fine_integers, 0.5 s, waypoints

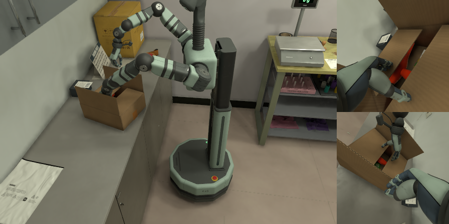R 541 -162 1068, -19 -20 -96, 65 70 -28, 3, tips 13 31 105, 17 47 106, 3 47 105, -10 48 102. L 613 34 931, -8 -7 -99, -71 70 1, 81, tips 13 8 103, 17 -89 104, 3 -89 106, -11 -90 102. Base. Camera 247 1331 1895, 0 -77 -64, -100 4 -4
54074,-16206,106832,-11036,-28071,3954,342,1275,3128,10453,1744,4730,10554,331,4731,10474,-1029,4776,10232,61324,3362,93082,11737,-28009,549,8060,1307,825,10328,1739,-8883,10431,321,-8908,10551,-1077,-9009,10179,0,0,0

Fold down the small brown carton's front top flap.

57638,-9309,102372,-11756,-27919,3384,380,1286,3097,10462,1733,4761,10512,306,4832,10495,-1031,4770,10234,61394,3243,92814,11694,-28012,605,8060,1307,625,10328,1731,-8835,10429,421,-9108,10451,-1082,-8991,10184,5,-19,2
